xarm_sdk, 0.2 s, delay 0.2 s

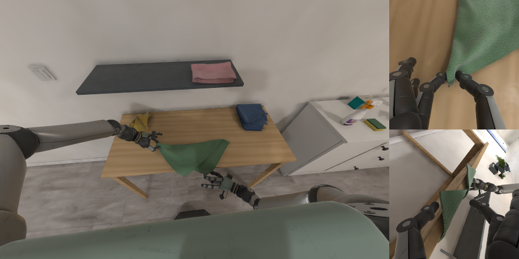R 385 -119 -17, 59 80 -9, -53 47 70, 59, tips 0 -39 145, 23 102 129, 0 38 146, -23 102 129. L 583 182 39, 10 -53 -84, -99 -5 -9, 0, tips 0 10 146, 23 -78 145, 0 -8 148, -23 -78 145. Base. Head -6 52. Camera 129 -8 765, 61 -6 -79, -10 -99 0
right.set_servo_cartesian([385.3, -119.1, -17.3, 97.7, 44.7, 149.1])
right.set_gripper_position(399)
right.move_thumb(0.0, -39.1, 144.8)
right.move_index(23.0, 102.4, 129.0)
right.move_middle(0.0, 37.7, 146.4)
right.move_ring(-23.0, 102.4, 129.2)
left.set_servo_cartesian([582.8, 181.5, 39.2, -173.8, -32.2, -90.4])
left.set_gripper_position(1)
left.move_thumb(0.0, 10.2, 146.1)
left.move_index(23.0, -77.6, 144.9)
left.move_middle(0.0, -7.6, 148.1)
left.move_ring(-23.0, -78.0, 145.3)
base.move(0.0, 0.0, 0.0)
head.move(-6.0, 52.0)

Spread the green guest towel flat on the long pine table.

right.set_servo_cartesian([387.3, -117.0, -16.9, 97.7, 44.7, 149.1])
right.set_gripper_position(334)
right.move_thumb(0.0, -34.1, 144.8)
right.move_index(23.0, 102.1, 129.2)
right.move_middle(0.0, 32.7, 146.4)
right.move_ring(-23.0, 103.1, 129.4)
left.set_servo_cartesian([582.7, 181.4, 39.3, -173.8, -32.2, -90.5])
left.set_gripper_position(3)
left.move_thumb(0.0, -18.9, 129.5)
left.move_index(23.0, -77.2, 144.6)
left.move_middle(0.0, 33.3, 119.1)
left.move_ring(-23.0, -77.9, 145.3)
base.move(0.0, -0.1, 0.0)
head.move(-5.9, 51.9)
